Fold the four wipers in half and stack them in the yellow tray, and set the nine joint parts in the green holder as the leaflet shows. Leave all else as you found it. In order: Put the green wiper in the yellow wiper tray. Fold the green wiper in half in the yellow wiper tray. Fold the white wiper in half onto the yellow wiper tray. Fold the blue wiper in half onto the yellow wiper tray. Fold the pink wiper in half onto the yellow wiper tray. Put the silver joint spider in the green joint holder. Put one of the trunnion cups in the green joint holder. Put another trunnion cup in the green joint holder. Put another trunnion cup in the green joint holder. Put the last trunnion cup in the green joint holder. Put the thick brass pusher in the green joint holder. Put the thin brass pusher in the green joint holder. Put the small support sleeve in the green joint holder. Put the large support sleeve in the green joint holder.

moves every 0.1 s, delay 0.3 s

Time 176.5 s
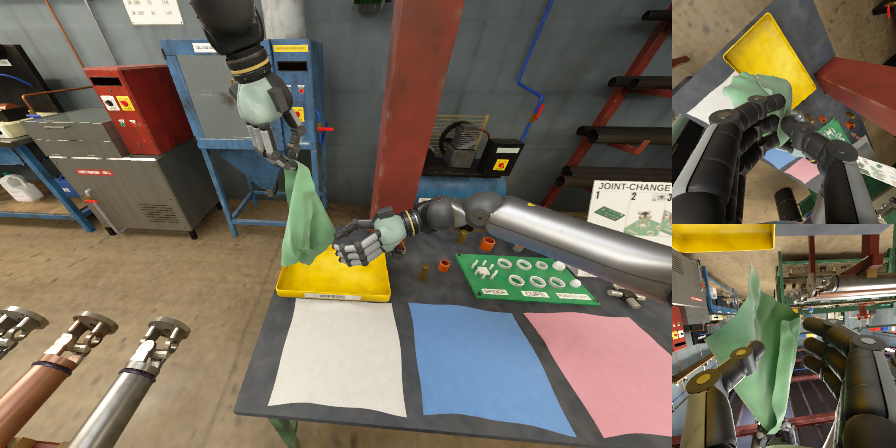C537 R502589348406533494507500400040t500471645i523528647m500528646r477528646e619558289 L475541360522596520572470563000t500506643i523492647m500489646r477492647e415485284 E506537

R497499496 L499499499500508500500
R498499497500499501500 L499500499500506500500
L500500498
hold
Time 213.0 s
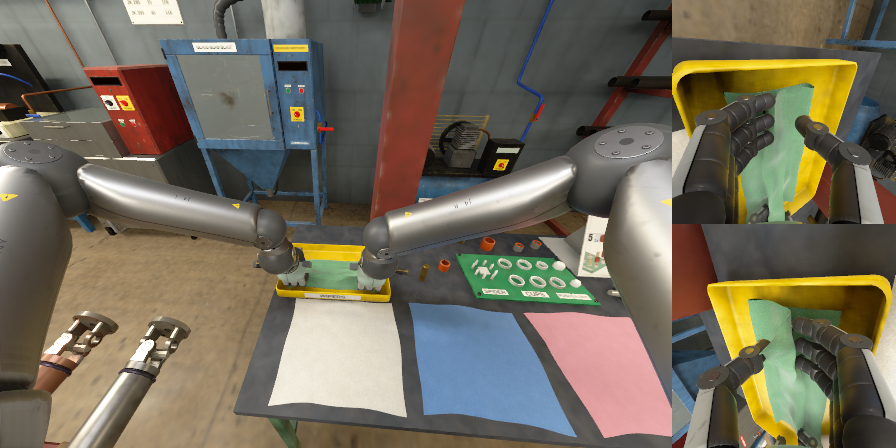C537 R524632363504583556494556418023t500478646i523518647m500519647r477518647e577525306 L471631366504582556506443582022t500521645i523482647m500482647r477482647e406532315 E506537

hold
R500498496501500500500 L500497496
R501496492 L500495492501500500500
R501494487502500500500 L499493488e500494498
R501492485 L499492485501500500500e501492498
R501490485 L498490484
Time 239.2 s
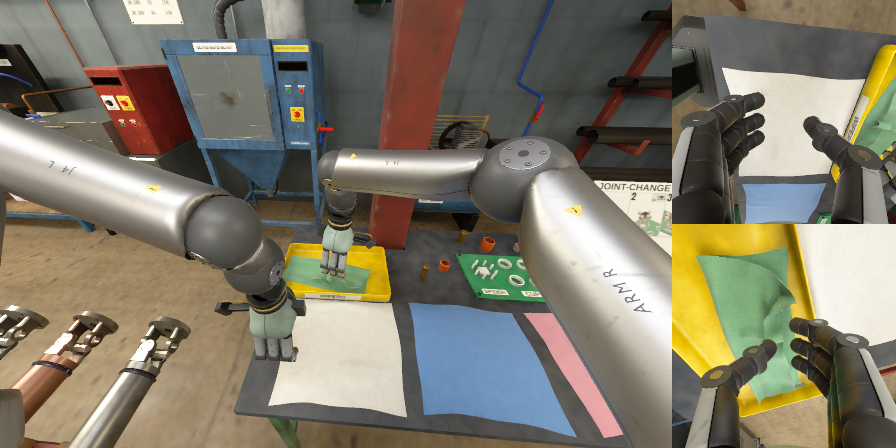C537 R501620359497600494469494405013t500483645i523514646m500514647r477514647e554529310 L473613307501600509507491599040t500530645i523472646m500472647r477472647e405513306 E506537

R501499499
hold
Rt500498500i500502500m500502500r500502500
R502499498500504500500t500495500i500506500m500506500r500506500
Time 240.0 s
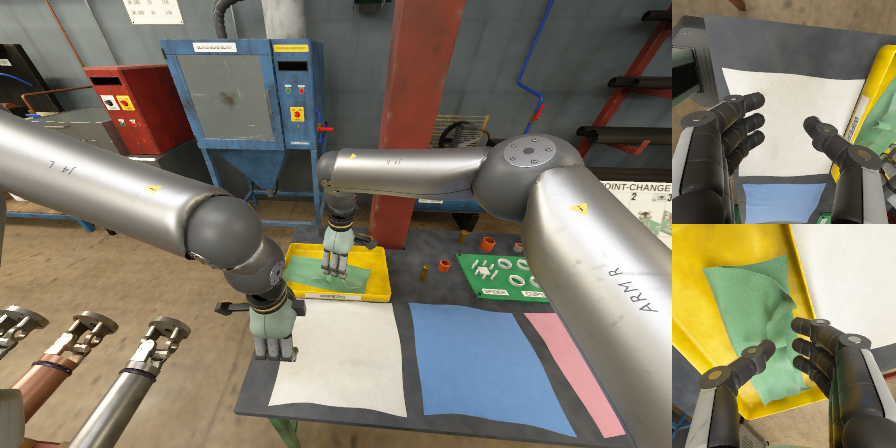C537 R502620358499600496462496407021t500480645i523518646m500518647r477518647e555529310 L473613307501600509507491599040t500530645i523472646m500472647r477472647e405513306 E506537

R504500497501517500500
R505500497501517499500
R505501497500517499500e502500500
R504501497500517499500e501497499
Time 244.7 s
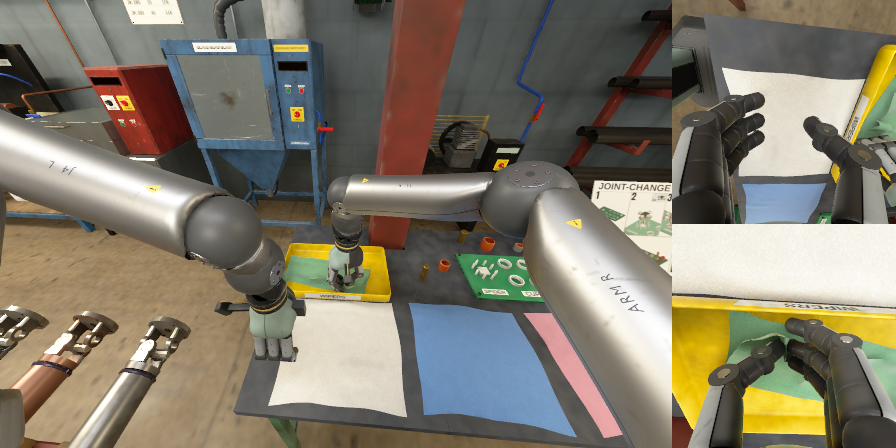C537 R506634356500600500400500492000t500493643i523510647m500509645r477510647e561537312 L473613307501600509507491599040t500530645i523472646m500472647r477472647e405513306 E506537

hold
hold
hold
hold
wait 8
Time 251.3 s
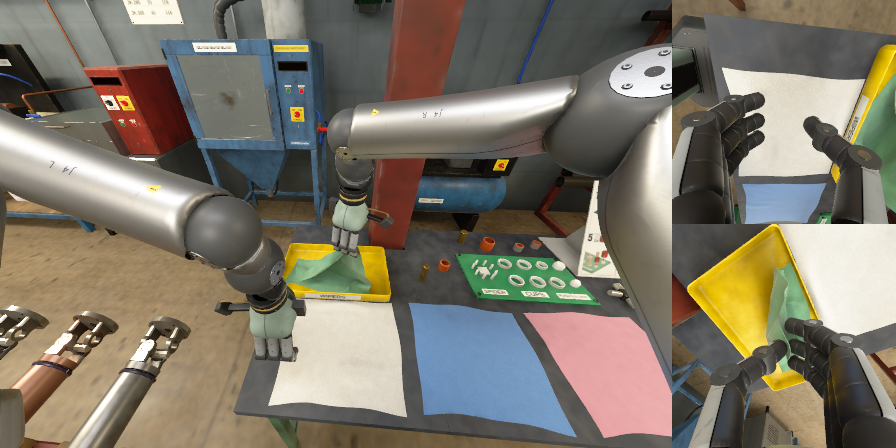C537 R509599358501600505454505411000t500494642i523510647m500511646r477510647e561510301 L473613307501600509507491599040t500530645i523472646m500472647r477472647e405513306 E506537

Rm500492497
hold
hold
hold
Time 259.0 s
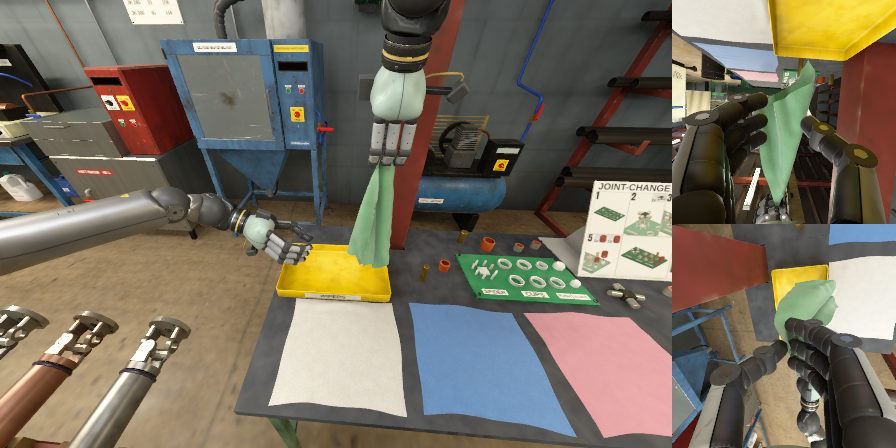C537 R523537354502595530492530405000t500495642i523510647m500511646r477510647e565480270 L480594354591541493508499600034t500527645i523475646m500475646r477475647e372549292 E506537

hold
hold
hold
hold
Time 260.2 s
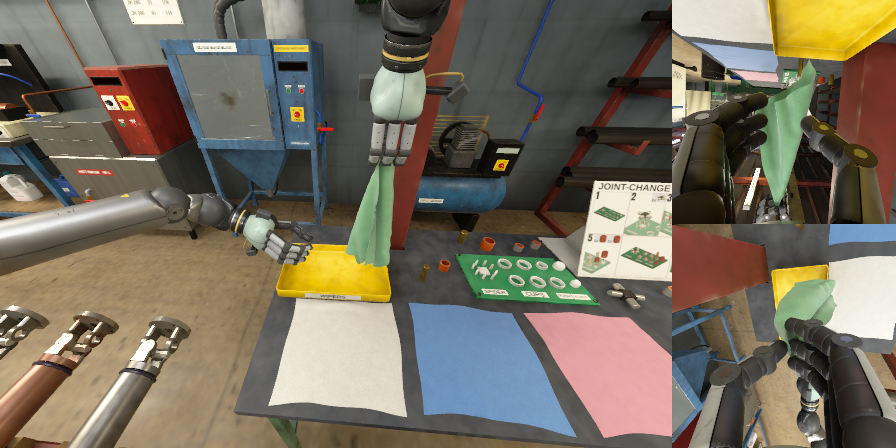C537 R523537354502595530492530405000t500495642i523510647m500511646r477510647e565480270 L480595354591541493508499600034t500527645i523475646m500475646r477475647e372549292 E506537

hold
hold
hold
hold
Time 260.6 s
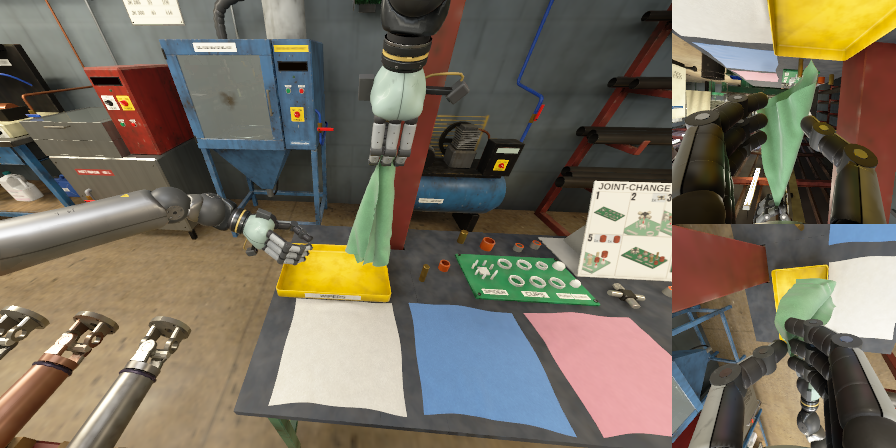C537 R523537354502595530492530405000t500495642i523510647m500511646r477510647e565480270 L480594354591541493508499600034t500527645i523475646m500475646r477475647e372549292 E506537

hold
hold
hold
hold
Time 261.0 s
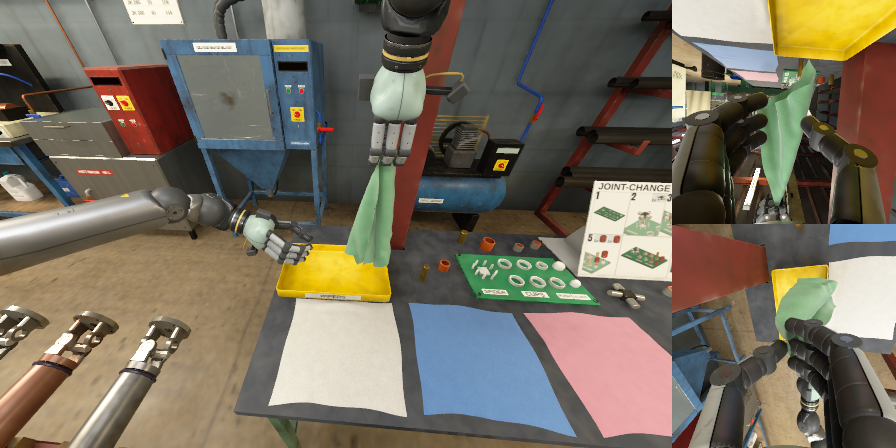C537 R523537354502595530492530405000t500495642i523510647m500511646r477510647e565480270 L480594354591541493508499600034t500527645i523475646m500475646r477475647e372549292 E506537

hold
hold
hold
hold
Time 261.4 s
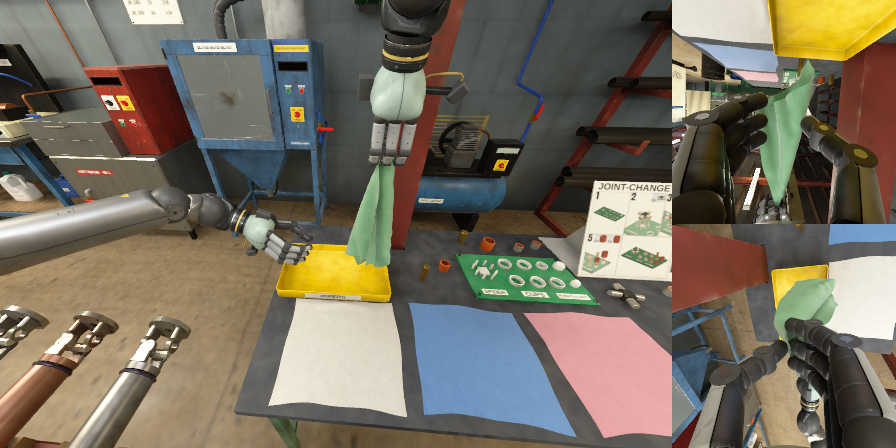C537 R523537354502595530492530405000t500495642i523510647m500511646r477510647e565480270 L480594354591541493508499600034t500527645i523475646m500475646r477475647e372549292 E506537

hold
hold
hold
hold
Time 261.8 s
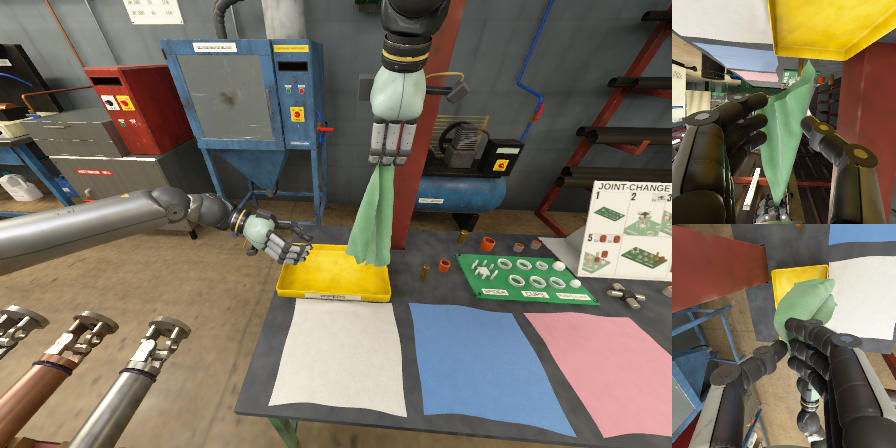C537 R523537354502595530492530405000t500495642i523510647m500511646r477510647e565480270 L480594354591541493508499600034t500527645i523475646m500475646r477475647e372549292 E506537

hold
hold
L502499498500499500500t500499500r500501500
L505498494500497499500t500495500i500503500m500503500r500504500
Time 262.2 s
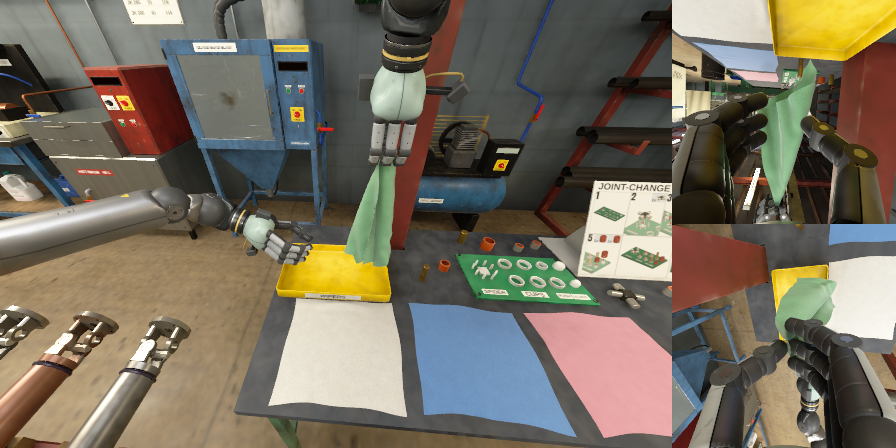C537 R523537354502595530492530405000t500495642i523510647m500511646r477510647e565480270 L480594354591541493508499600034t500527645i523475646m500475646r477475647e372549292 E506537

L509496489500495498500i500504500m500504500r500505500
L514494484500492497500t500498500i500501500m500501500r500501500
L519493480500489497500t500496499i500502500m500502500r500502500e490503486
R501499498 L521493480500488496500t500499500m500501500
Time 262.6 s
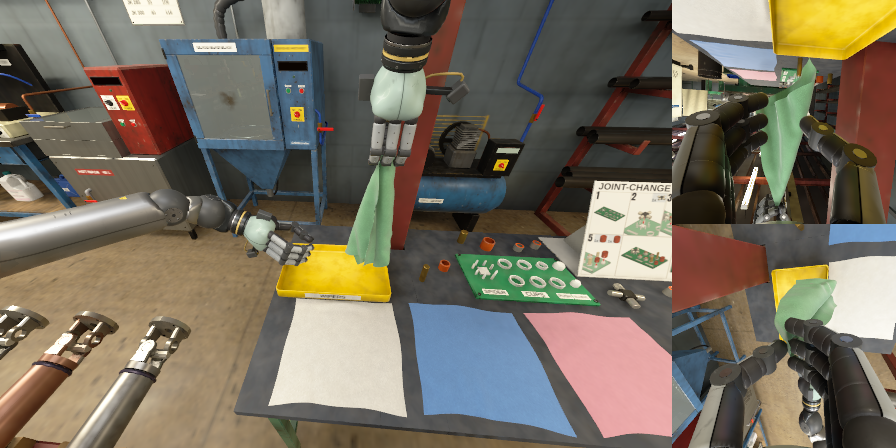C537 R523537354502595530492530405000t500495642i523510647m500511646r477510647e564480270 L482594352592540497504499600029t500524645i523477646m500477646r477478647e370550289 E506537

L523493481500489496500t500497499i500501500
L523493483501489496500t500494498i500502499m500502499r500503499
L523494484501488496500t500501500i500501500m500501500r500501500
L524495486501488497500t500501500
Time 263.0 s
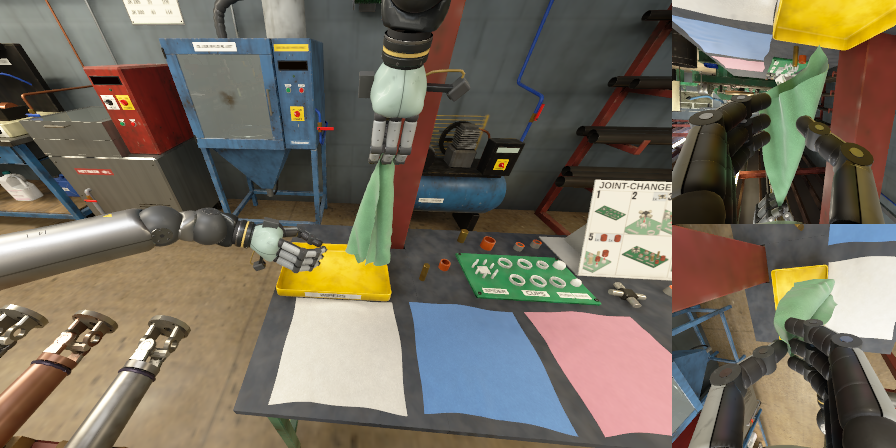C537 R523536354502595530493530405000t500495642i523510647m500511646r477510647e564479270 L491590345593535512488500599025t500522645i523479646m500479646r477479647e367551285 E506537

L525495486501488497500t500503501
L525495488501488497500
L523496490501489497500
L518497493501491498500
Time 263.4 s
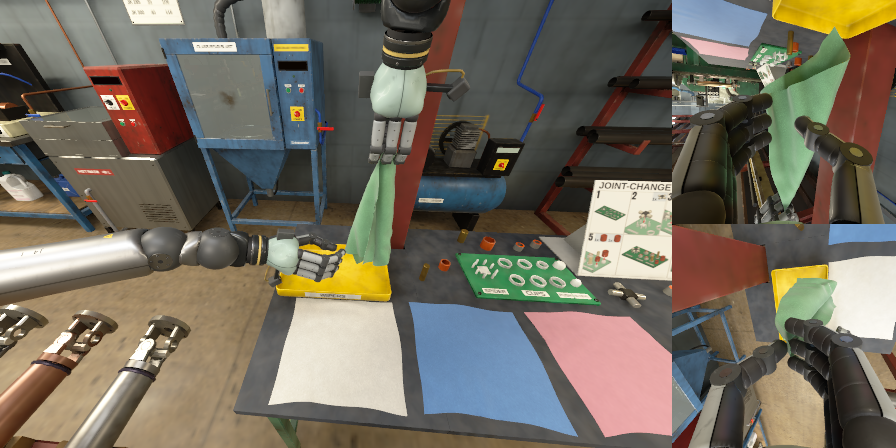C537 R523536355502595530492530405000t500495642i523510647m500511646r477510647e564479270 L501588339591530529470500595024t500521644i523480646m500480646r477480647e368553286 E506537

L513498495500494499500
L507498496500497499500
hold
hold
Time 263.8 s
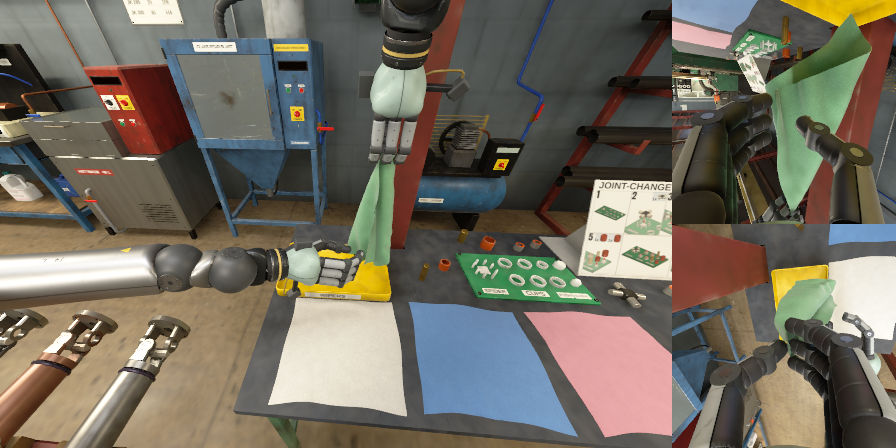C537 R523536355502595530492530405000t500495642i523510647m500511646r477510647e564479270 L508587336587527540458500591024t500522645i523480646m500480646r477480647e371555291 E506537

hold
hold
hold
L502500499
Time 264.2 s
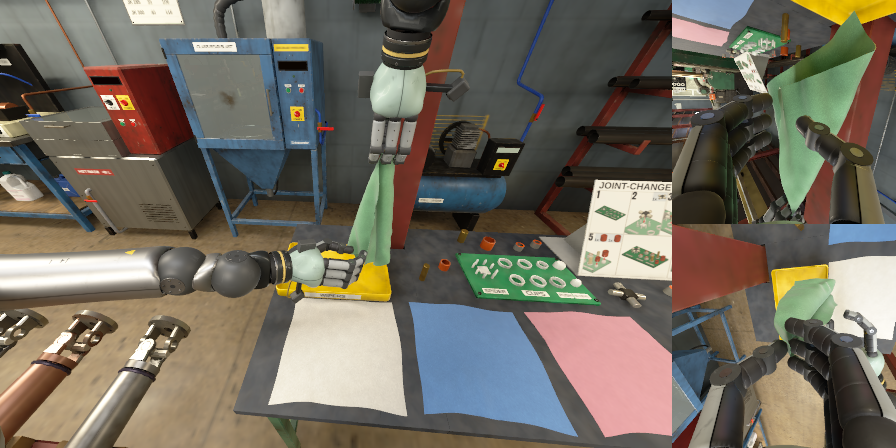C537 R523536354502595530492530405000t500495642i523510647m500511646r477510647e564479270 L509587336587526542457501590025t500522645i523480646m500480646r477480647e372555292 E506537

hold
hold
L501499499
hold
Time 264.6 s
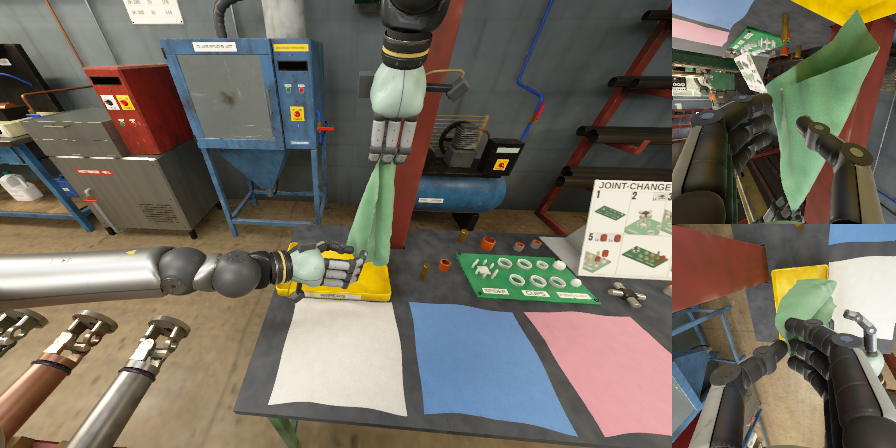C537 R523536354502595530492530405000t500495642i523510647m500511646r477510647e564479270 L509587336587526542457501590025t500522645i523480646m500480646r477480647e372555292 E506537

hold
L504500501
L508502503e507497510
L513504505500500501500
L515504506
L515504505
L513503505
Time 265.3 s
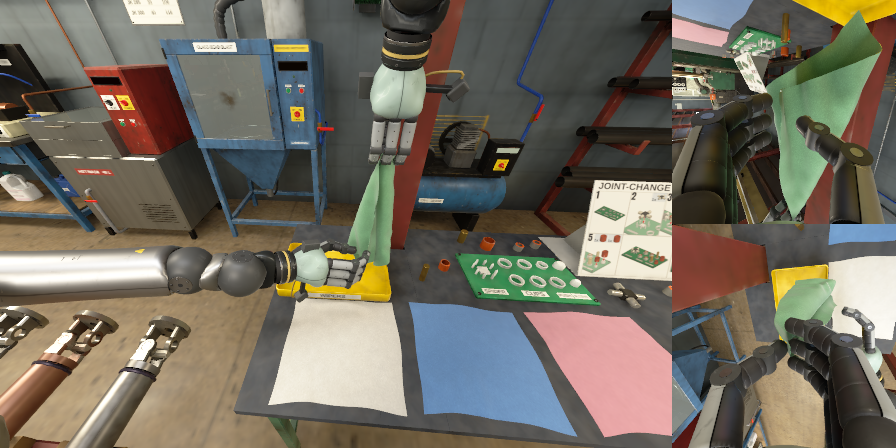C537 R523537355502595530492530405000t500495642i523510647m500511646r477510647e564480270 L511588337587527542457500590025t500522645i523480646m500480646r477480647e374555294 E506537

L510502504501500500500
L507501503
L504500500
L502500499
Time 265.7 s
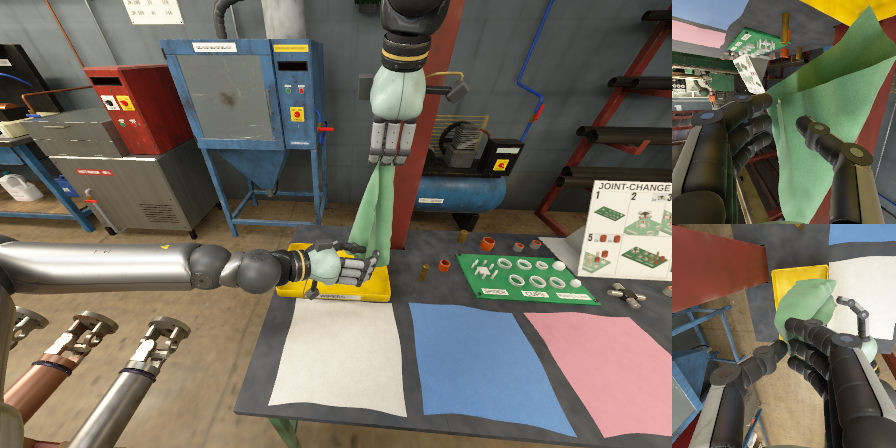C537 R523537354502595530492530405000t500495642i523510647m500511646r477510647e564480270 L517591340587527542457500590025t500522645i523480646m500480646r477480647e380556301 E506537

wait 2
L502500498t500499500i500501500m500501500r500502500
L504500498t500495500i500504500m500504500r500505500
Lr500505500
Li500504500m500504500
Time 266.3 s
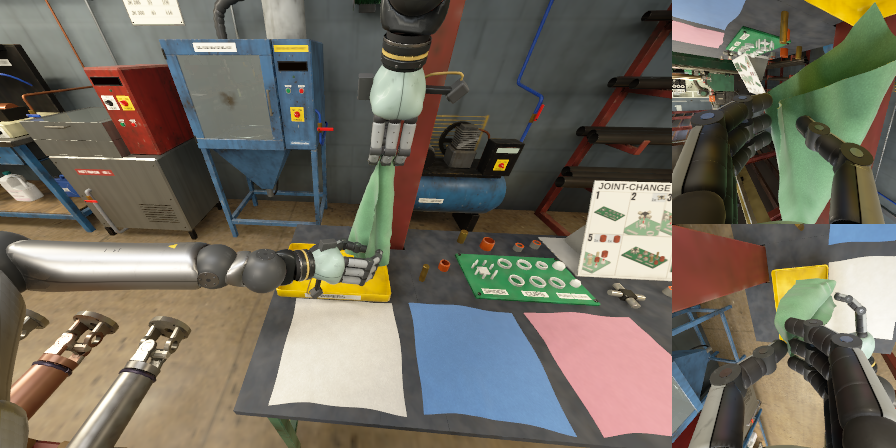C537 R523537354502595530492530405000t500495642i523510647m500511646r477510647e564479270 L518591341587527542457500590025t500522645i523480646m500480646r477480647e381557302 E506537

Lt500499500i500501500m500501500r500501500
Lt500495498i500502499m500502499r500503499
Lt500493500i500503501m500503501r500504501
Lt500490497m500508497r500504500
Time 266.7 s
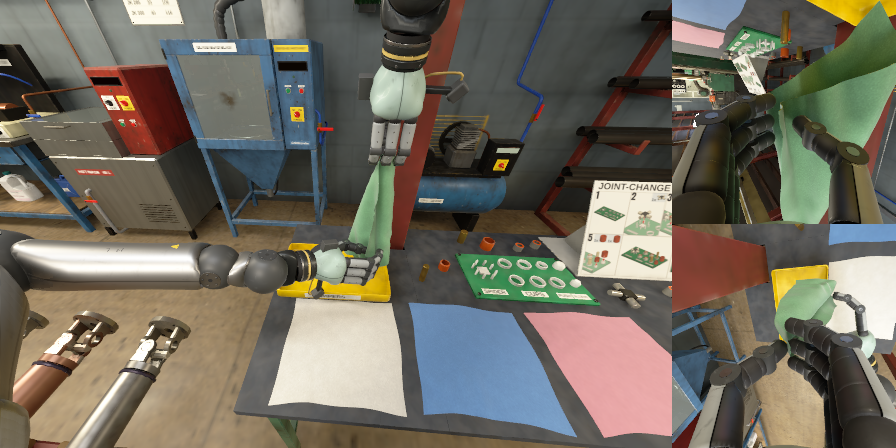C537 R523537354502595530492530405000t500495642i523510647m500511646r477510647e564480270 L519591341587527542457500590016t500517645i523484646m500484646r477485647e381557303 E506537

Lt500491497i500503500r500504500
Lt500490497i500504500m500508497
Lt500492498i500504500m500507498
Lm500506498
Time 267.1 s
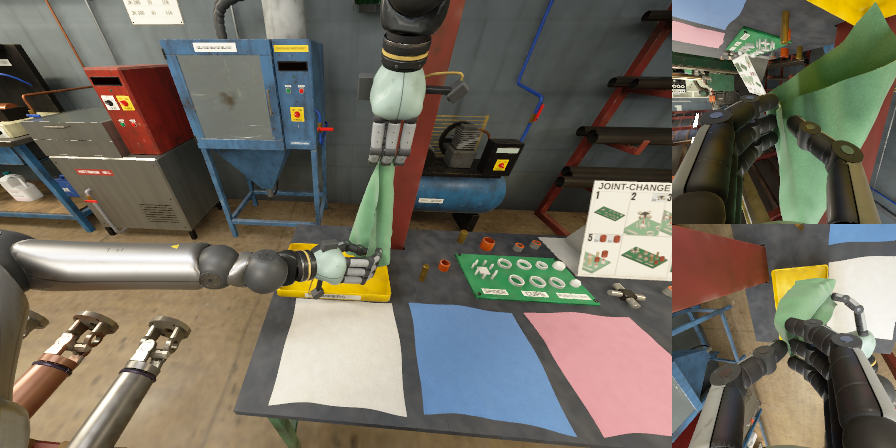C537 R523537354502595530492530405000t500495642i523510647m500511646r477510647e564480270 L519591341587527542457500590002t500509643i523486647m500490644r477489647e381557303 E506537

Lm500507497
hold
hold
hold
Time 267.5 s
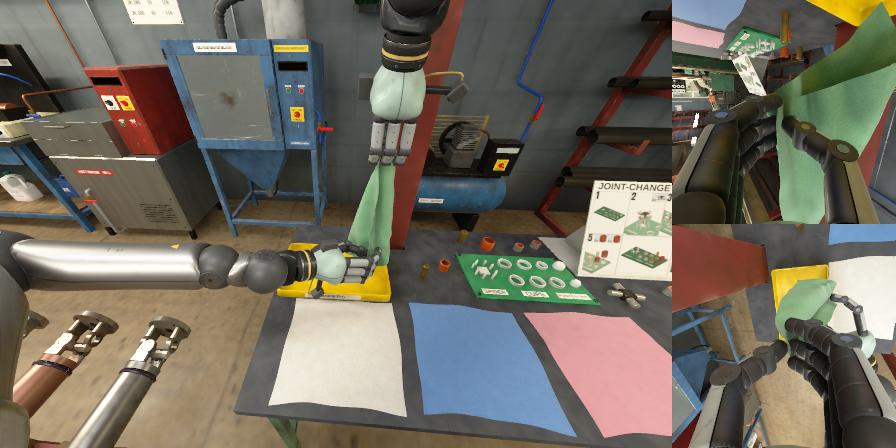C537 R523537354502595530492530405000t500495642i523510647m500511646r477510647e564480270 L519591341587527542457500590000t500506643i523490647m500490645r477490647e381557303 E506537

hold
hold
hold
hold
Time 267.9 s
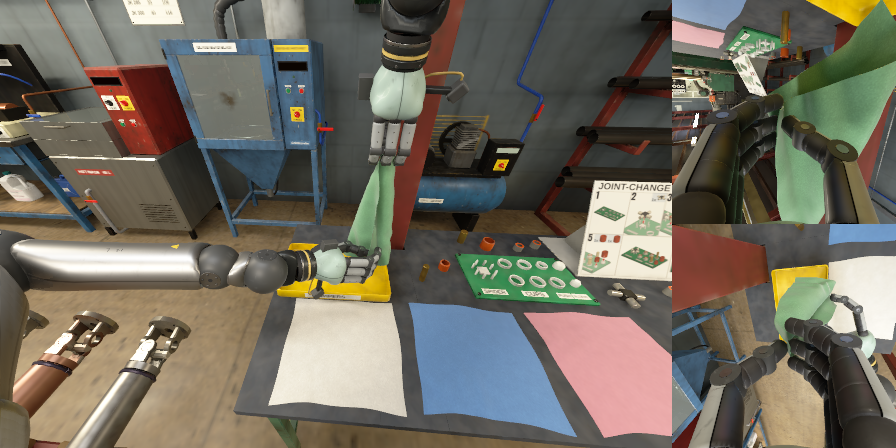C537 R523537354502595530492530405000t500495642i523510647m500511646r477510647e564480270 L519591341587527542457500590000t500506643i523490647m500490644r477490647e381557303 E506537

hold
hold
hold
hold
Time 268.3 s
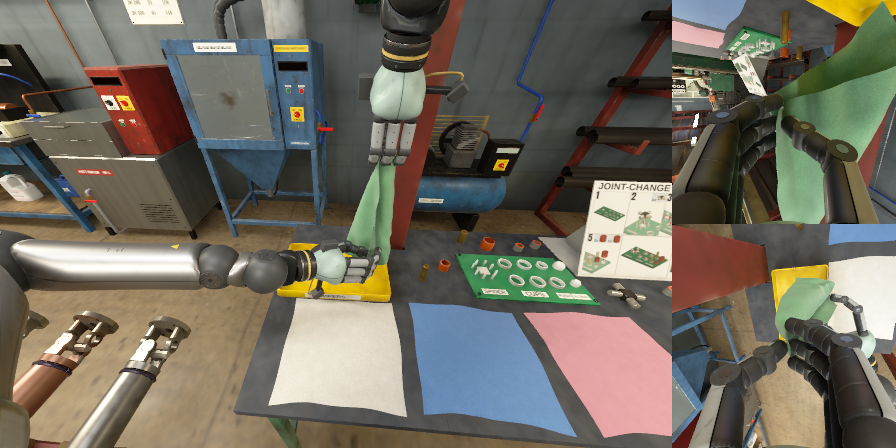C537 R523537354502595530492530405000t500495642i523510647m500511646r477510647e564480270 L519591341587527542457500590000t500506643i523490647m500490644r477490647e381557303 E506537

hold
hold
hold
hold
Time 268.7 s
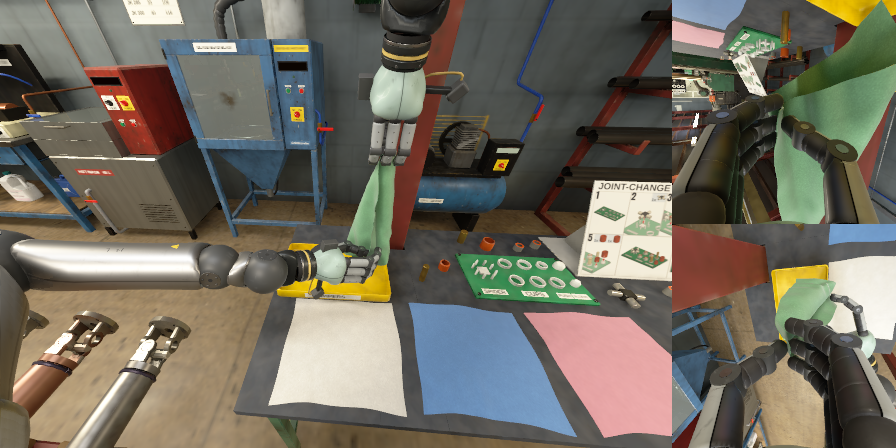C537 R523537354502595530492530405000t500495642i523510647m500511646r477510647e564480270 L519591341587527542457500590000t500506643i523490647m500490644r477490647e381557303 E506537

hold
hold
hold
hold
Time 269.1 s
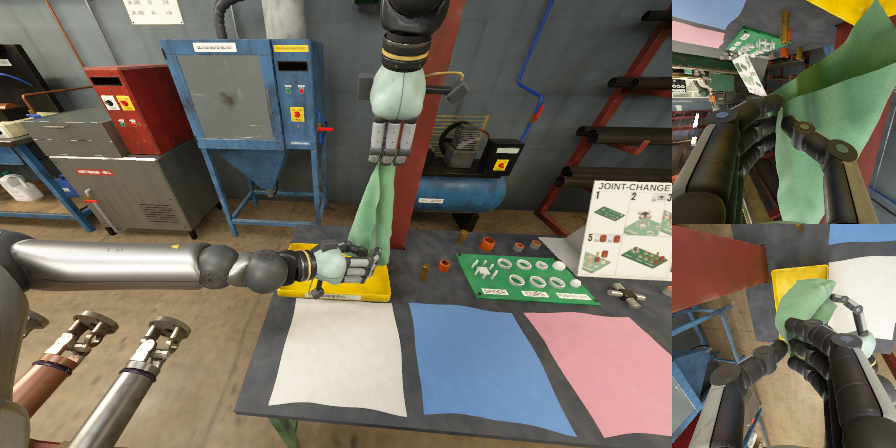C537 R523537354502595530492530405000t500495642i523510647m500511646r477510647e564480270 L519591341587527542457500590000t500506643i523490647m500490644r477490647e381557303 E506537

hold
hold
hold
hold
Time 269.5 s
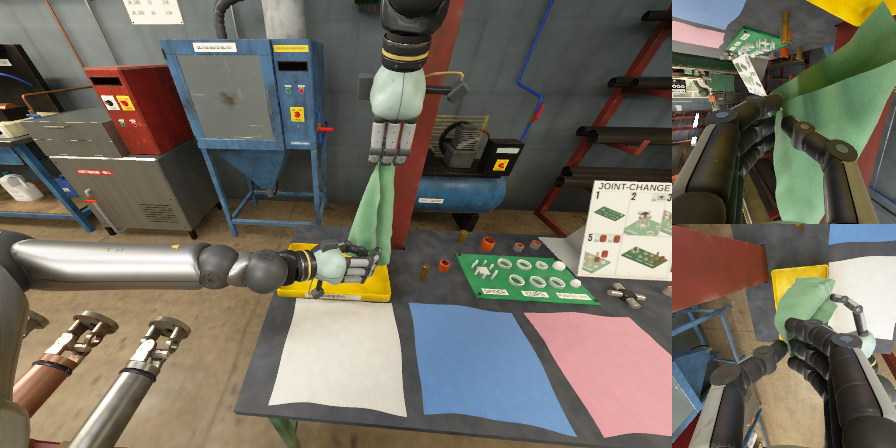C537 R523537354502595530492530405000t500495642i523510647m500511646r477510647e564480270 L519591341587527542457500590000t500506643i523490647m500490644r477490647e381557303 E506537

hold
hold
hold
hold
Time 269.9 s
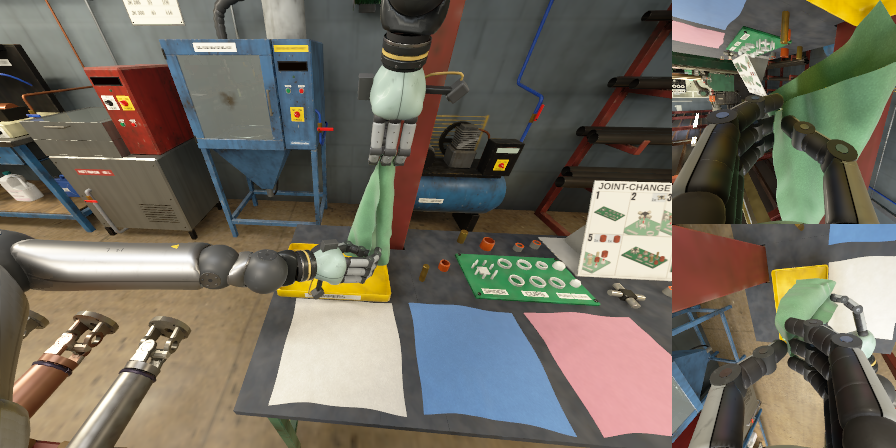C537 R523537354502595530492530405000t500495642i523510647m500511646r477510647e564480270 L519591341587527542457500590000t500506643i523490647m500490644r477490647e381557303 E506537

hold
hold
hold
hold
R501500498499500500500 L497499498500501503500
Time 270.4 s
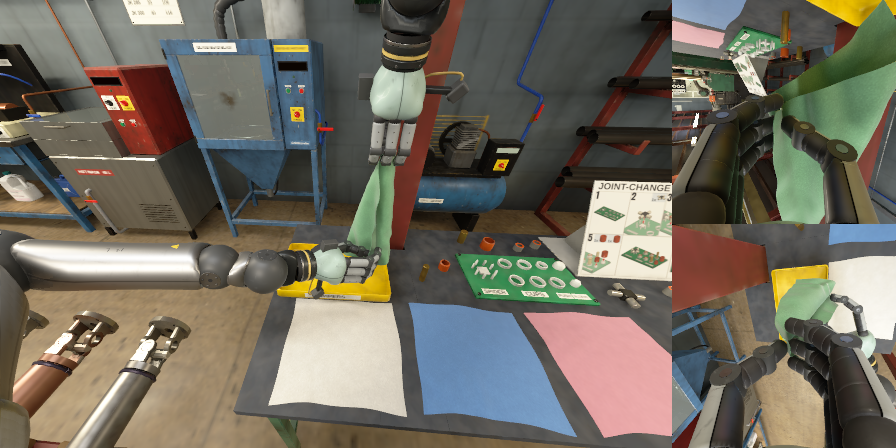C537 R523537354502595530492530405000t500495642i523510647m500511646r477510647e564480270 L519591341587527542457500590000t500506643i523490647m500490644r477490647e381557303 E506537

R502500497 L493498498499502506500
R503501495498500500500 L488497497498503509500
R504502494497500501500 L484497496498504511500
R504503494497500501500 L482496496497504512500
R505504493497500500500 L481496497497504513500
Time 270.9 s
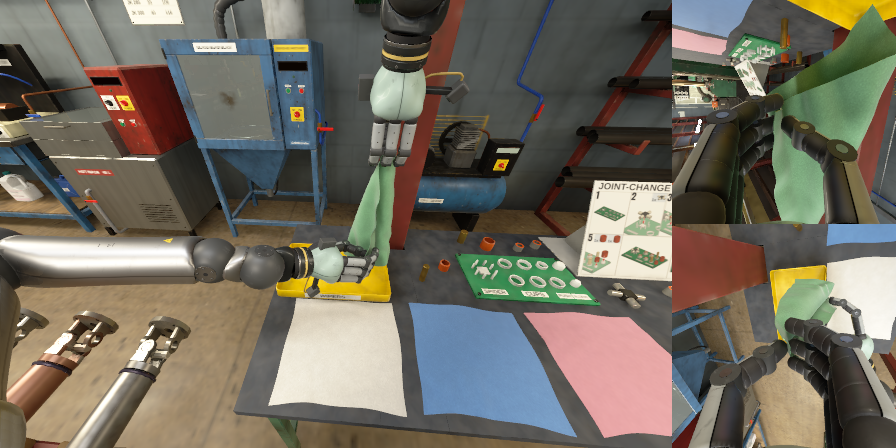C537 R523538354502596528493528404000t500495642i523510647m500511646r477510647e564480270 L515591340585534539459497591000t500506643i523490647m500490644r477490647e380552301 E506537

R505505493497500500500 L481496498497504513500
R505506493498500500500 L482495498497505513500e499479495
R506506493498500500500 L482494498498505512500e501479495
R507507493497500500500 L481493499498504513500
